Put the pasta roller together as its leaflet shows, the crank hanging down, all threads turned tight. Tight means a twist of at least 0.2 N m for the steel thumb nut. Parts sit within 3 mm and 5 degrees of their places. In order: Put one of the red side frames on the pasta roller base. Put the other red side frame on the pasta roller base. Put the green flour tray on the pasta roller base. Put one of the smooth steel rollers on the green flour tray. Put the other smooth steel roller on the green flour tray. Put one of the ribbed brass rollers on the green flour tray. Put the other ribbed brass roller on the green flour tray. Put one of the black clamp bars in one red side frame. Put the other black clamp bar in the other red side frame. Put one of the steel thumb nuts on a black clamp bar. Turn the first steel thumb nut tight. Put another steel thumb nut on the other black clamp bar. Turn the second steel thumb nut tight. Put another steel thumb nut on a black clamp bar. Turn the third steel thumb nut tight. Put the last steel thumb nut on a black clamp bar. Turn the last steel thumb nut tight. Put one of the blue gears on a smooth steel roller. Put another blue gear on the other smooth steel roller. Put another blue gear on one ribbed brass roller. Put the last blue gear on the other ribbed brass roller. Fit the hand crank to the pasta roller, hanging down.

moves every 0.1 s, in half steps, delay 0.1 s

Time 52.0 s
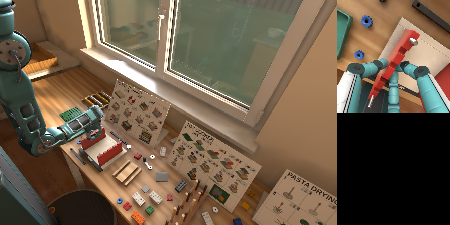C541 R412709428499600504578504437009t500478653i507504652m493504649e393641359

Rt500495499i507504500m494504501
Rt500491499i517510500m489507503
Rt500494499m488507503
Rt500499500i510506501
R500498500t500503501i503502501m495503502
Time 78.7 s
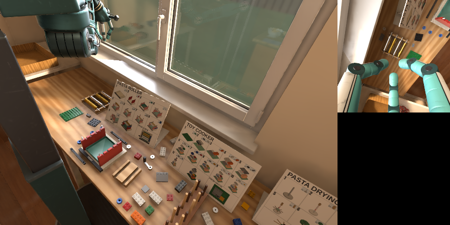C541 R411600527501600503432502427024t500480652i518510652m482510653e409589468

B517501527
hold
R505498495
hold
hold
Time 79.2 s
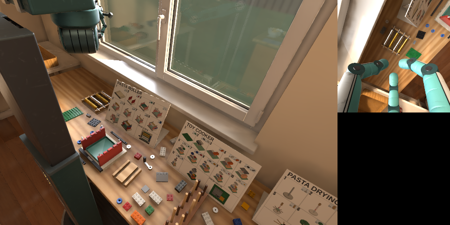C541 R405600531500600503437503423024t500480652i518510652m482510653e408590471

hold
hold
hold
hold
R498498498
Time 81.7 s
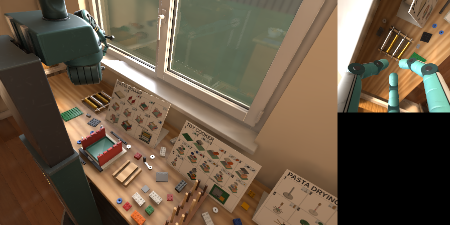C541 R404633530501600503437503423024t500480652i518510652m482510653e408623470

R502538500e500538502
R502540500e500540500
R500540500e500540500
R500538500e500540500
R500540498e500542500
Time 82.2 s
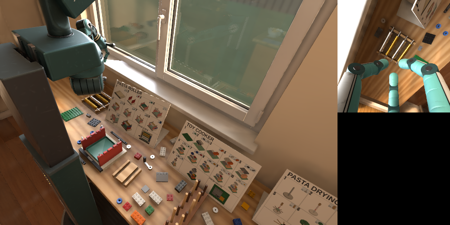C541 R404644530501600503437503423024t500480652i518510652m482510653e408634470

R500540498e500540500
R500538500e500538500
R500538500e500538500
R500540500e500540500
R500540500e500540500
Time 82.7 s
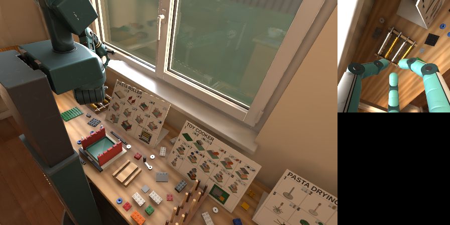C541 R404654530501600503437503423024t500480652i518510652m482510653e408645470

R500538500e500538500
R500536500e500536500
R500536500e500536500
R500536500e500538500
R500538500e500540500
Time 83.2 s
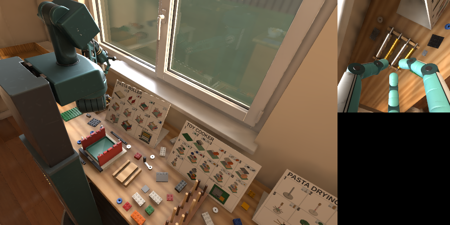C541 R404665530501600503437503423024t500480652i518510652m482510653e408655470

R500538500e500540500
R500534500e500536502
R500528498e499532504
R500520498e500524502
R500510500e500512502
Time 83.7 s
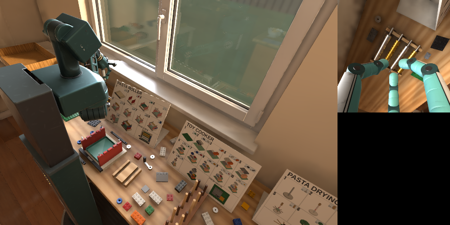C541 R404674530501600503437503423024t500480652i518510652m482510653e408664470

R500504500
hold
hold
hold
R500506502t500496500i504502500m496502500
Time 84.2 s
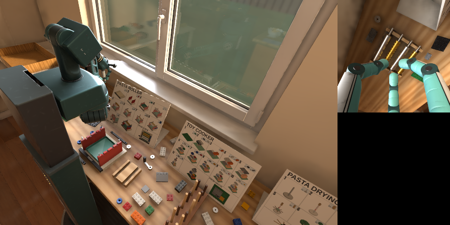C541 R404675530501600503437503423024t500480652i518510652m482510653e408665470

R498514508t500491500i508505500m492505500
R494532517498500500500
R492550529
R490568537498500502500t500498500
R487578540
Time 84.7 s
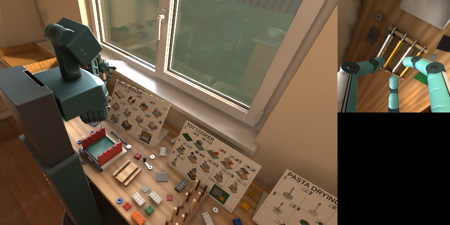C541 R403685535500600501437501423042t500471652i525515652m474515653e409666470

R487580538
R488576536500502500500
R489568530
R493558523500500502500
R495542513
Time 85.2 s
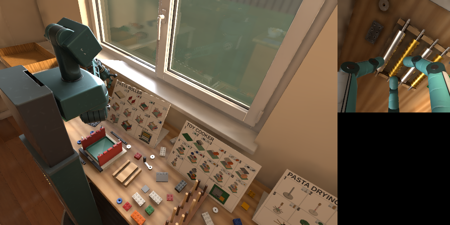C541 R400705544500600500436500423043t500470652i526515652m474515653e409665470

R498526508
R500512502
hold
hold
R502516500
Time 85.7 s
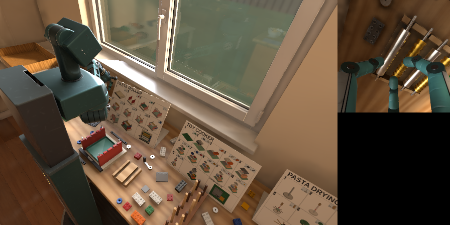C541 R399708545500600500436500423043t500470652i526515652m474515653e409665470

R502532502500502498500
R502544502
R500546500
R500542498
R500534500
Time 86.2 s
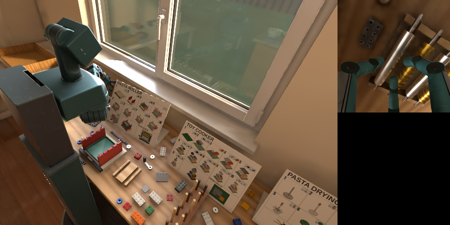C541 R400719545501600500436500423043t500470652i526515652m474515653e409668469

R500524500
R500516500
R500510500
hold
hold
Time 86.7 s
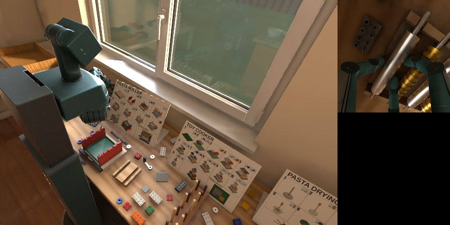C541 R400723545500600500436500423043t500470652i526515652m474515653e409668469

hold
Rt500505500i496498500m505497500
hold
Rt500505500i496498500m505497500
Rt500501500i495497500m506497499
Rm506497499
Ri495497499m506497499
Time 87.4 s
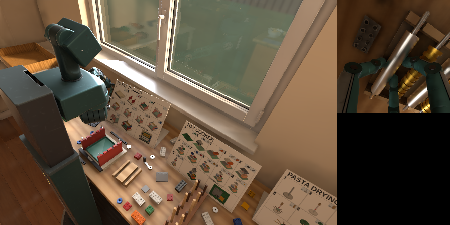C541 R400723545500600500436500423034t500474653i522513653m478512653e409668469

Ri495497499m506497499
Rt500501499i495497499m506497499
Rm506497499
Ri495497499m506496499
Ri495497500m506496499
Rt500501500i495497500m507496499
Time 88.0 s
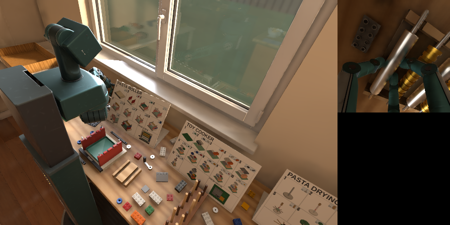C541 R399723545500600500436500423028t500472653i517510653m483510654e409668469

Ri494496499m507496499
Ri493496498m508495498
Ri492496499m509495498
Ri492496498m509495497
Ri492495498m510494497
Ri491495498
Ri491495498
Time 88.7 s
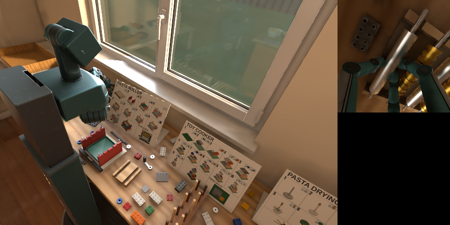C541 R399723545500600500436500423023t500471653i513508655m487507655e409668469

Rt500503499i494497497m507496497
Rt500515494i481489487m521488487
Rt500526488i468482474m533481474
Rt500534482i462478464m540477462
Ri466481468m535480466
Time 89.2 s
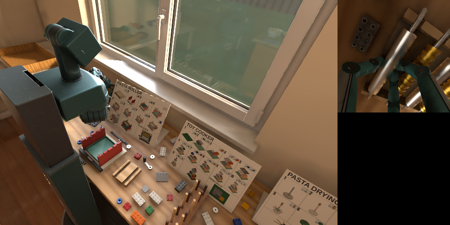C541 R399723545500600500436500423014t500470653i507504652m493504653e409669469

R503488503
R503478503i468482470
R503462503
R502446502502502500500
R500426500503504503500m533481468
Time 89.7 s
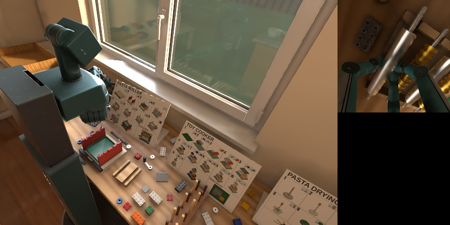C541 R400720545500600500436500424011t500470653i505503651m495503651e409668469

R503410497507504506500
R508406493509506506500
R510412492509508506500
R511418494511510506500
R512424492511510506500
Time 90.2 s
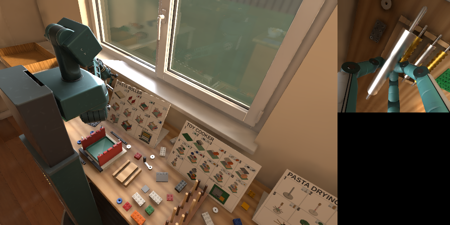C541 R401695544495600508431502428011t500470653i505503651m495503652e410666470

R512428490512512509500
R514428491512512509500
R519424488516514512500
R524416485519518515500
R531408482525522518500
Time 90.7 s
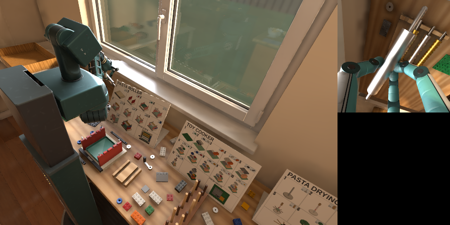C541 R405675542487597522422504437011t500470653i505503651m495503652e412665472

R537396482531524519500
R544392485539526519500
R547392490543526518500
R549394490545526518500
R552398485547526519500
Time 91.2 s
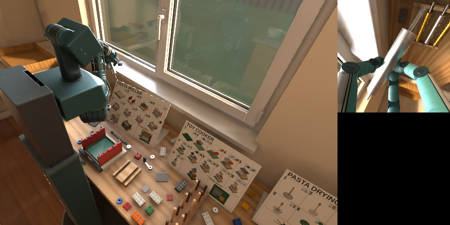C541 R415650540480582553410507457011t500470653i505503651m495503651e416663474

R556400478549530521500
R557404472548532523500
R559410466549532527500
R558416460549532529500
R559426456546534531500
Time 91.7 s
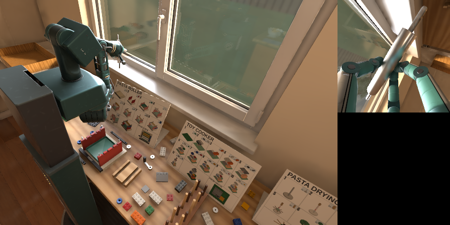C541 R430622535487545588401499486011t500470653i505503651m495503651e421662475

R555434453546534533500
R551444454544534534500
R546454457543534538500
R543464462540532540500
R542470466540532540500
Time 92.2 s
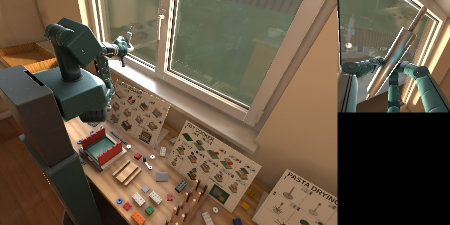C541 R447603522513500599408463512011t500470653i505503651m495503651e422662475

R539476470538532539500
R537480473538530539500
R533484479535528536500
R528490484528526531500
R519494490522522523500
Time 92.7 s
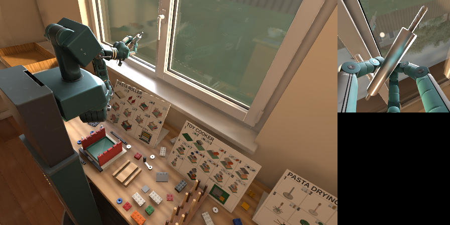C541 R458597514544478587432429516011t500470653i505503651m495503651e419663474

R510498494517514516500
R505500497510508508500
hold
hold
hold
